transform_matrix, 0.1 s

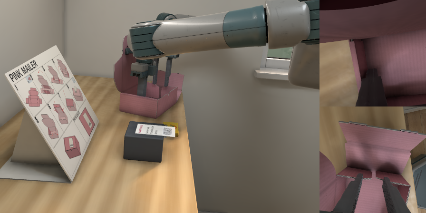R 661 -194 81, 2 1 -100, -100 -7 -2, 43. L 644 16 37, 0 5 -100, 6 -100 -5, 0. Base. Camera 37 1199 475, 39 -87 -31, -90 -43 8
right matrix: 0.068 -0.998 0.016 0.661 -0.998 -0.068 0.008 -0.194 -0.007 -0.017 -1.000 0.081; gripper: 0.043
left matrix: 0.998 0.062 -0.005 0.644 0.062 -0.997 0.053 0.016 -0.002 -0.053 -0.999 0.037; gripper: 0.000
base: 0.000 0.000 0.000

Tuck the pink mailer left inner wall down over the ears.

right matrix: 0.065 -0.998 0.001 0.659 -0.998 -0.065 0.001 -0.196 -0.001 -0.001 -1.000 0.064; gripper: 0.045
left matrix: 0.998 0.063 -0.005 0.645 0.063 -0.996 0.055 0.021 -0.002 -0.055 -0.998 0.028
